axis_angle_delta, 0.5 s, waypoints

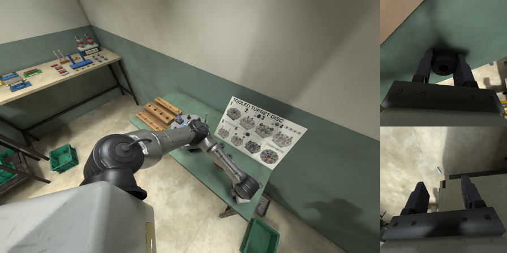R 322 -411 401, 0 0 -100, 62 -79 0, 61. L 450 141 8, 0 0 -100, -17 -98 0, 40. Base. Head 75 52. Camera 179 73 769, 16 60 -78, 97 -25 0

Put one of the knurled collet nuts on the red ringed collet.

right position: 0.0 0.0 0.0; rotation: -0.41 0.13 0.90 0.2
left position: -1.4 2.4 6.0; rotation: -0.01 -0.01 1.00 10.8; gripper: 0.0
base: 0.0 0.0 0.0
